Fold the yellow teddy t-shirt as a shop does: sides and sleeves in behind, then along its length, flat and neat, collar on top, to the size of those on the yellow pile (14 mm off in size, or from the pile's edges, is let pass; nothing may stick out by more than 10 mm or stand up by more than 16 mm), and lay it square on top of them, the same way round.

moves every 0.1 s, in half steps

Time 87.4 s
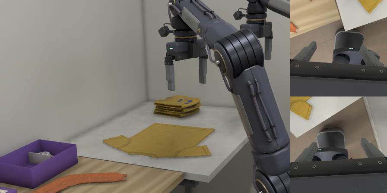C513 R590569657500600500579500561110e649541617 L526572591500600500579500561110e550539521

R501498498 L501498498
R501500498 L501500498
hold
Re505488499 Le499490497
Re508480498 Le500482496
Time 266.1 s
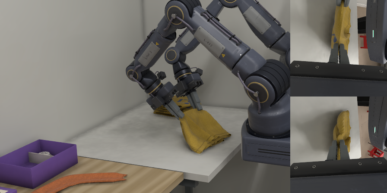C513 R543619691532583454562445444006e579514708 L525619671563577494562444445003e528521631

R474536524502500504500 L474536524504500505500e487534527
R473540523504500505500 L473538523504500505500
R473542523506500506500 L474540524504500505500
R476538521506500506500 L475540523506500506500
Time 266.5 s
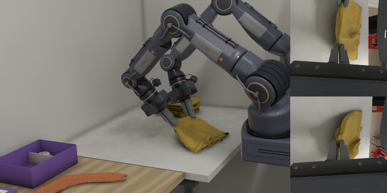C513 R537628696529585456564449443006e573520710 L519628677561579496564448443003e525528636

R479536520505500507500 L479538520505500507500
R480534519505500507500 L481534517505500507500
R485530514506500506500 L485528514506500506500
R487526511506500506500 L487524511506500506500
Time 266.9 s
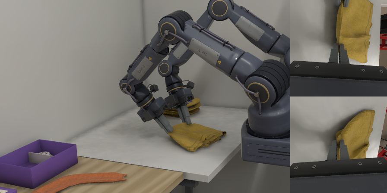C513 R533635700526588460566454441006e570525711 L515635680558582499566453441003e523534638

R490520510505500507500 L490522510505500507500
R493516508504500505500 L493516508505500507500
R496512507504500505500 L494512506504500505500
R498506503 L496506502
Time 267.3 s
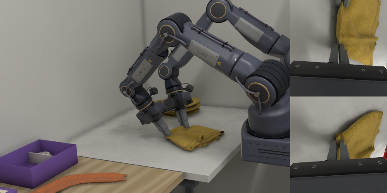C513 R531638701522590462568458440006e568527711 L514638682555584501567457440003e522536639

hold
hold
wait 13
R501500498500500500506 L503498499502500501510
R501498498500502500500 L504498498502500501509
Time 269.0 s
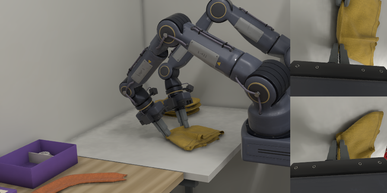C513 R531638701522590462568458440006e568527711 L513638682554584502567458439003e522536639

R502498497500502500516 L504496498499498502519
R504496498 L504496498
R504496498 L504496498500500500500
R504496498 L504496498
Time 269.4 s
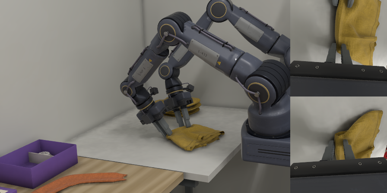C513 R531638701522590462567458439022e569526710 L514638682554584502568458440017e522535639

R501496498 L503496499500500500506
R499492502 L499492502
R495488504499500502503 L494488503
R494484506501500503503 L491484504502500501500
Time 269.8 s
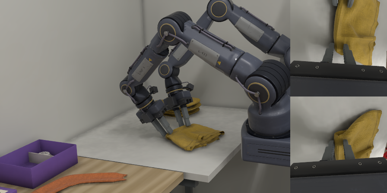C513 R531637701522590462567458439022e569526711 L513637682554584502568458440023e522535639

R494482506 L489482503503500502503
R496480507502500501500 L490480501502500504500
R499480506503500502503 L493478500502500504500
R500478504504500505500 L496478500502500504500
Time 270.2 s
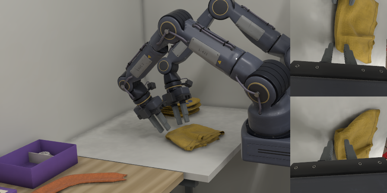C513 R530633703520591463568460438028e571524710 L511633683552585503569460439026e523532637

R503474502504500505500 L499476495504500505504
R514472496508500507500 L506474485504502509500
R527470490511498509505 L514470476503504515503
R550472478515498511500 L528470459500506523500
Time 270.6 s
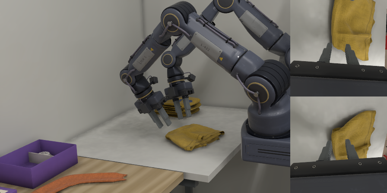C513 R532628702516593468570466437033e576517708 L512628680547588505570466437033e526525633

R566472469519498511500 L538470446498506531500e565416471
R575476462521498512500 L547476439496506535500
R571484465521498512500 L547484442497506533500
R562496469520498509500 L543496446497504529500
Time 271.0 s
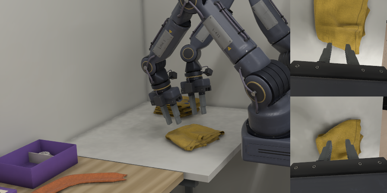C513 R546623695508598482573482434033e589504699 L520623668525597502574482435033e540509626

R553504473517498507500 L540504451498502524500
R548510472515500506500 L539510456497502521500
R545514475512500507500 L537514459498502520500
R540516479512500507500 L534516464500502516500
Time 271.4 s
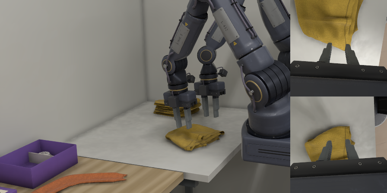C513 R556625690503600493574493433033e595500690 L528625659509600501575494434033e549502623

R535518479510500506500 L532516468499500513500
R529516482510500503500 L527516474497500512500
R523514488506500501500 L522514478498500511500
R514510492 L514510487
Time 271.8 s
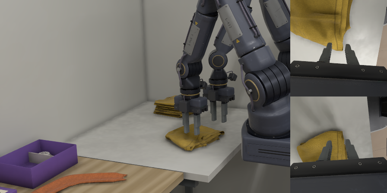C513 R562629686500600500574500433033e596500683 L534629653500600501575500433033e554500624

hold
hold
L503498499
R503498499502492501500
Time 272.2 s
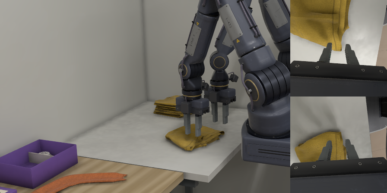C513 R562629686500600500574500433033e595500682 L534629653500600501575501433033e555500625

R503498499502456501500 L499500497
R503496499500416500500 L498502496498500499500
R502498501500398500500e498498555 L495504497
R502498501499396502500 L493506496500500500497
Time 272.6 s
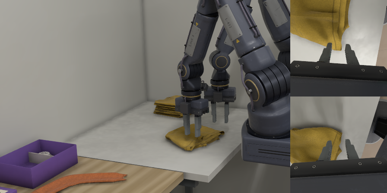C513 R563629686500600500597500476033e596499688 L533630652500600500575500434033e554500625

R502498501500394500500 L491506495
R503498499500394500500 L492506493500500500496
R501500498500394500500 L490508494
R503500499500392500500 L490508494
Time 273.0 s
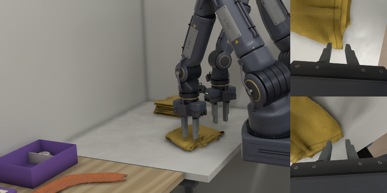C513 R563629686499600500587501550033e595500697 L531631651500600500575500434033e551502625

R502500501500392500500 L491508495
R503498499500394500500 L494508494
R503498499500394500500 L495508497500500500496
R501500498500394500500 L498508499
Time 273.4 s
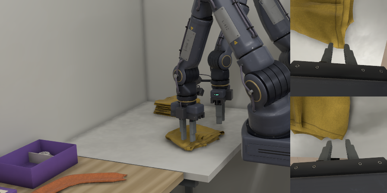C513 R563629686500600500528501596033e595502706 L529633650500600500575500434027e549503626

R503500499500394500500 L501508498
R501500498500394500500 L501508498
R503498499500394500500 L501508498
R500500500500400500497 L501508498
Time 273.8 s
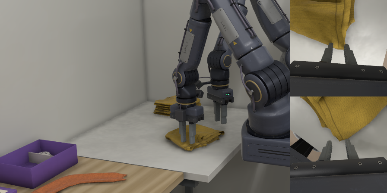C513 R563629686500600499453501588033e594505714 L529635650501600500575499434027e548504627

R496506507500438500500 L503506499
R492516514500476500494 L503506499
R491522516 L502506501
R490526513 L500506500
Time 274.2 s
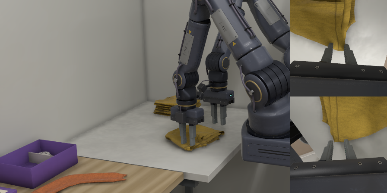C513 R561632688501600499430501571027e592508717 L529637650501600500575499434027e547505629

R494526506 L501504498
R501524503 L501504498
R503518499 L503502499
R501512498
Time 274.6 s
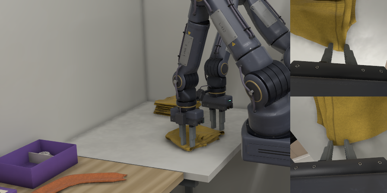C513 R560637689500600499430501571027e587510717 L529638650500600500575500434027e546506629

R501508498 L503500499
R501502498500500500497
R502498501500500500509
R502498501
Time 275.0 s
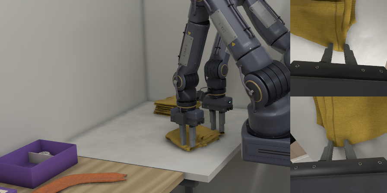C513 R560638689501600499430501571027e586511716 L529638650500600500575500434027e546506629

hold
hold
hold
hold
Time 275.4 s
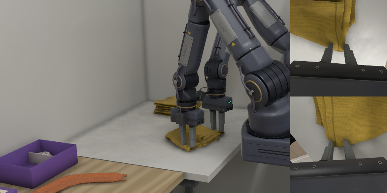C513 R560638689501600499430501571026e586511716 L529638650501600500575500434027e546506629

hold
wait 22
R501500498 L500500500
R504502498 L499502502
R504502498 L499502502
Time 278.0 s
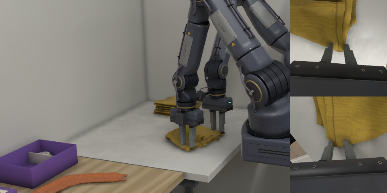C513 R561638689501600499430501571026e586511716 L529639650501600500575499434027e546506630

R504504498 L500502500
L500504500
R503504499
R501504498 L503504499
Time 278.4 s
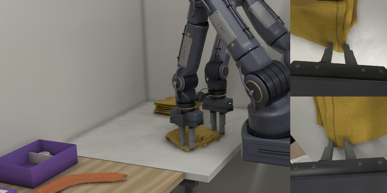C513 R561639689501600499430501571026e585511716 L529639650501600500575499434027e545507630

R501504498 L503504499
R501504498
L500500500
hold
hold
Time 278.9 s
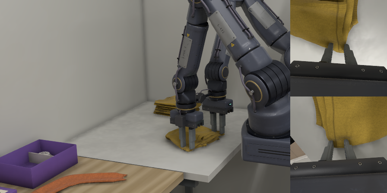C513 R561640688501600499430501571026e585512715 L529640650501600500575500434027e545507631

R502498501500500500495 L503500499499500502494
R502500501
R503502499 L501502498
R501504498 L501504498
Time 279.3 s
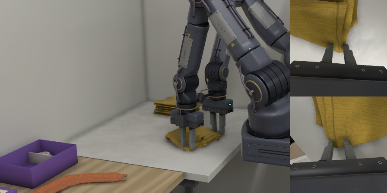C513 R561640689501600499430501571024e584512715 L529640650500600499575500434021e545507632

R501504498 L501504498
L503504499
R502502501502500501497 L503502499500500500497
R500502500 L500502500
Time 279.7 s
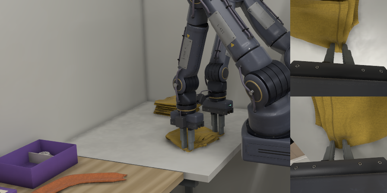C513 R561641689500600500430501571018e584512714 L529641650500600500575500434018e545508632

R500504500500500500496 L499502502500500500496
R499504502 L499502502
R498502503500500500496 L499502502500500500496
R497502505 L498502503
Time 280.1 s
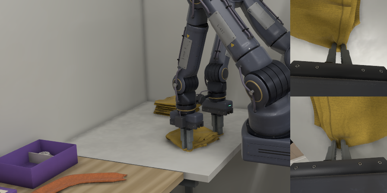C513 R560641689500600500430501571011e583512715 L528641651500600500575500434011e545508632

R498502503500500500497 L498502503500500500497
R496504502 L496504502
R496502502500500500497 L497502501500500500497
R496502502 L496502502
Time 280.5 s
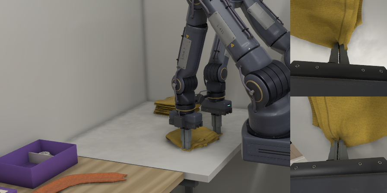C513 R560641690500600500430501571002e583513715 L528641651500600500575500434002e544508632

R498504503
R498502503 L498502503
R498502503 L498504503
R498504503500502500490
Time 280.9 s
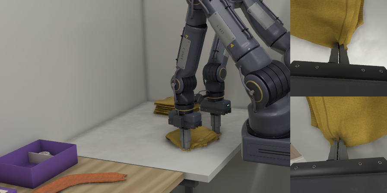C513 R559641690500600500430501571002e584513716 L527641652500600500575500434002e544509632

L500502500
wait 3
R502502501
hold
hold
R502496501502500501500 L498496499500502500500
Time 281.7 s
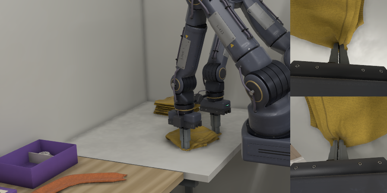C513 R559641690500600499430501572002e584513716 L527641652500600500575500433002e544509632

R502488501 L498490499
R502480501502500501500 L497482501
R503474502 L497476501
R503470506 L495470501500500500490
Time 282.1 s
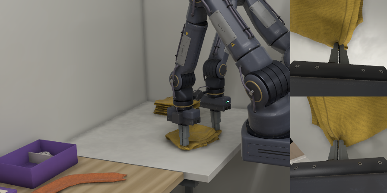C513 R559637691500600500430500572002e587511717 L526637652500600500574500433002e545507630

R500466507 L492466502
R498460511 L488460505
R496458514 L485456505
R493452519 L479450509
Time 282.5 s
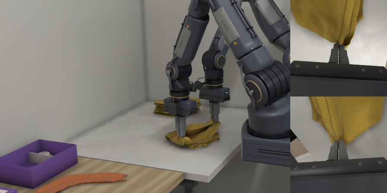C513 R558629694500600500430500572002e595507720 L523629653500600500574500433002e548503624

R489452524 L474450513
R483454525 L474454517
R482460524 L475460520
R482468524 L476468518
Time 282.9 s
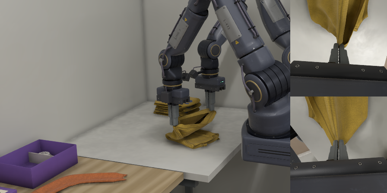C513 R555620699500600500430500572002e602505723 L517620657500600500574500433002e550500620

R480472523 L475472520
R479478520 L477478519
R480482519 L478482518
R484488516 L482488515
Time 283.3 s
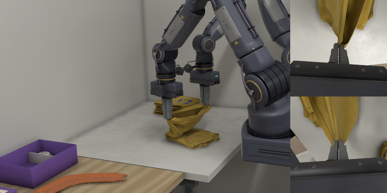C513 R550615703500600500430500572002e604504725 L512615661500600500574500433002e549501620

R486490513 L486492513
R494494506 L492496507
hold
hold
L503498499
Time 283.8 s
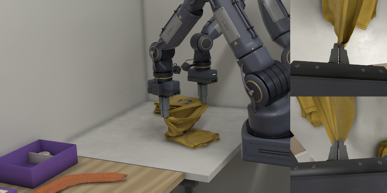C513 R549615705500600500430500572002e605505726 L511615663500600500574500433002e549502621

hold
hold
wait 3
R485492514 L486492513
R468486528 L471484527
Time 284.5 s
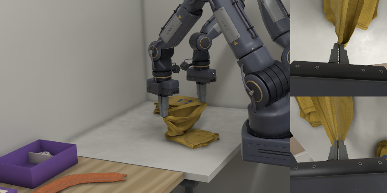C513 R547614707500600500430500572002e604505726 L509614664500600500574500433002e548502621

R460484537 L462480534e489514524
R461486535 L462484534502498501500e488514525
R464490530500504500500 L468492532503492499500
R468496528499510502500 L470498529503488499500
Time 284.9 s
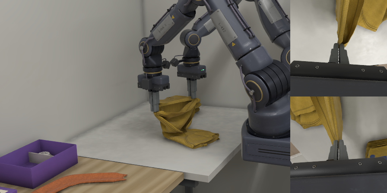C513 R539611714500600500432500573002e602507728 L501611672501600500576500435002e546505626

R469502526499512502500 L471502527501484498500
R469502526499514502500 L471502527502484501500
R470502524499512502500 L472502528502484501500
R471502522499514502500 L473502526503482499500
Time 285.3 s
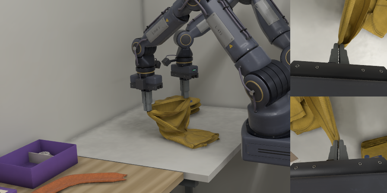C513 R532612719499600499439500579002e598510730 L495612678501600502583500445002e542509631

R476504518499522502500 L478504522502474497500
R480506511496532502500 L485506519503466495500
R482506508495538504500 L490506517505462496500
R482506508494538503500 L491506516505462496500
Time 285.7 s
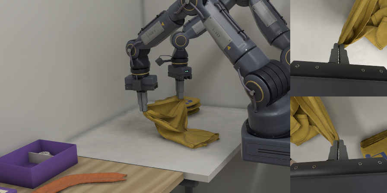C513 R527614722497600497459502591002e595512730 L492613682503600504594498466002e540513635

R482506508494538503500 L490506517503462495500
R482506508495538501500 L490506517501462494500
R483506509495536501500 L490506517503462495500
R484506507495536501500 L491506516503462495500
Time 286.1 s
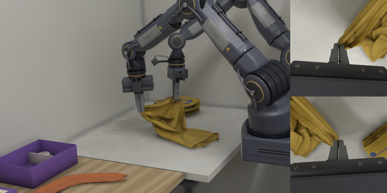C513 R523615724494600493484506599002e593514730 L489615686506600507600495493002e538516638

R483506506494536503500 L491506516501462494500e496520523
R482506508493538500500 L492506518501462494500
R483508506493538500500 L493508517501462494500
R486508504493536500500 L495508513502464492500
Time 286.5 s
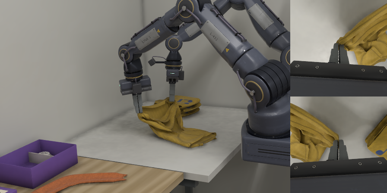C513 R519617726491599490511511599002e591516730 L487617689508599510597490520002e537519642

R488510500493534500500 L496510511502466492500
R487510502493534500500 L497510512501464494500
R486510504493534500500 L496510514500464493500
R487508502491534499500 L495508513501466491500
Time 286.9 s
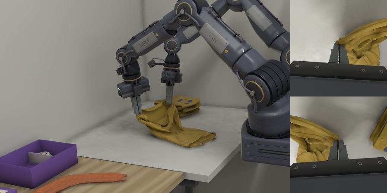C513 R517619727489599487535516592002e589517730 L486619693511599513588484544002e536523645

R487510502491536499500 L496510511501464491500
R486510501491536499500 L496510511501464491500
R487508502491534499500 L497510512501466491500
R487508502492534498500 L497510512501466491500
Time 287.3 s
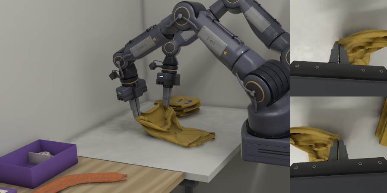C513 R514622727486598484557521579002e586519730 L485621695514598516573479565002e534526647

R487510502492534498500 L497508512499466490500
R487510502492532498500 L496508511498466492500
R495506501494520499500 L498504508500478496500
R498500499
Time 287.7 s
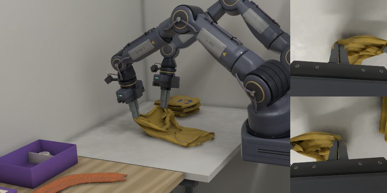C513 R511624728484597482571524566002e584521730 L484623698516597518558476578002e533529648

hold
hold
L501500498
hold
L501500498500502500500
